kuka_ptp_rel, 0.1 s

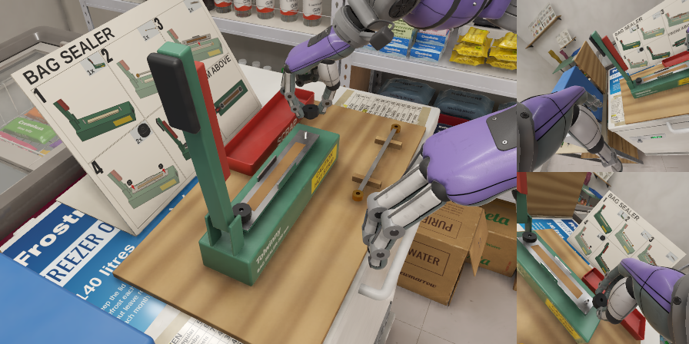R joints 134 57 -83 96 70 -77 45, 616 -281 137, 1 0 -100, 99 -11 1, 17, tips 8 27 123, 24 59 125, 6 59 126, -10 43 56. L joints 137 35 -56 111 78 -115 67, 482 105 273, 0 0 -100, -100 0 0, 96, tips 15 12 123, 21 -106 124, 4 -106 125, -13 -107 122. Torso joints 306. Camera 587 360 556, 14 -74 -66, -99 -14 -6

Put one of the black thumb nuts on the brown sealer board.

R: PTP_REL {A1 0.05, A2 2.29, A3 0.39, A4 1.15, A5 -0.45, A6 -1.45, A7 1.42}
R: GRIP(2.6)
L: PTP_REL {A1 -0.06, A2 0.06, A3 -0.01, A4 -0.06, A5 -0.05, A6 0.07, A7 -0.11}
